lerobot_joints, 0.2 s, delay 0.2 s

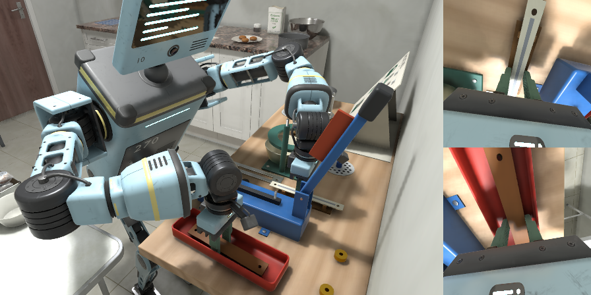R joints 129 34 -91 96 -85 92 -126, 541 -155 866, 0 0 -100, 14 -99 0, 34. L joints 147 20 -118 81 -65 75 -116, 590 122 877, 1 0 -100, 20 -98 0, 26. Torso joints 303. Base. Camera 874 -506 1434, -58 62 -53, 74 68 -1
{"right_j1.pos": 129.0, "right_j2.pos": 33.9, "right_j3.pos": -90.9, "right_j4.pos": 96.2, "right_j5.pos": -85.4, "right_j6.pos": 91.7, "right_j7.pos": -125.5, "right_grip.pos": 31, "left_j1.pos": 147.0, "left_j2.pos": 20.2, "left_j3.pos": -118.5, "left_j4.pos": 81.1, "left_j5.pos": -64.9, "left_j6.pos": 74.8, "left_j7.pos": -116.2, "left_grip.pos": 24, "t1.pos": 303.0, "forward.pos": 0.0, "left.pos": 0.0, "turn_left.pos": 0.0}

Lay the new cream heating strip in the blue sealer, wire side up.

{"right_j1.pos": 129.0, "right_j2.pos": 33.9, "right_j3.pos": -90.9, "right_j4.pos": 96.2, "right_j5.pos": -85.4, "right_j6.pos": 91.7, "right_j7.pos": -125.5, "right_grip.pos": 24, "left_j1.pos": 147.6, "left_j2.pos": 20.3, "left_j3.pos": -118.1, "left_j4.pos": 81.1, "left_j5.pos": -64.5, "left_j6.pos": 75.5, "left_j7.pos": -116.2, "left_grip.pos": 19, "t1.pos": 303.0, "forward.pos": 0.0, "left.pos": 0.0, "turn_left.pos": 0.0}
